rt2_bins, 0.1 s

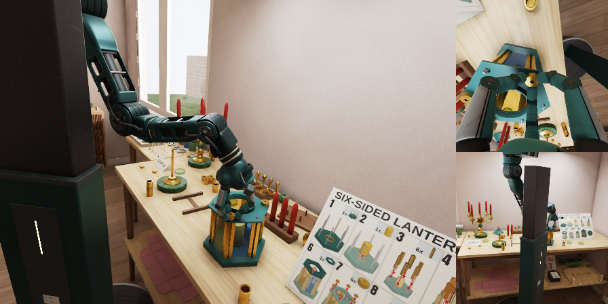R -66 -471 172, 0 0 -100, 10 99 0, 18, tips 0 -19 151, 16 9 152, -13 8 150. Base. Camera -634 -473 544, 94 4 -33, 8 -99 9

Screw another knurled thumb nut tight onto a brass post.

0 128 128 128 128 128 131 247 128 123 130 134 132 131 124 131 130 128 128 128
